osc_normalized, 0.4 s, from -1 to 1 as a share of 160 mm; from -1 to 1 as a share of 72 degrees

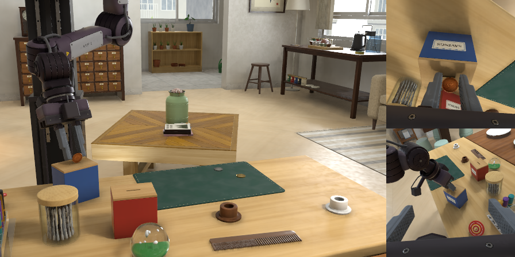R 362 -161 298, 9 90 -43, 97 -17 -16, 110. L 371 102 106, 33 21 -92, -55 83 0, 24. Base. Camera 1317 220 419, -95 16 -26, 16 99 1

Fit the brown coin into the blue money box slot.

[0.000, 0.000, 0.000, 0.000, 0.000, 0.000, -1.00, 0.016, -0.024, -0.024, 0.000, 0.000, 0.000, 0.65, 0.000, 0.000, 0.000]
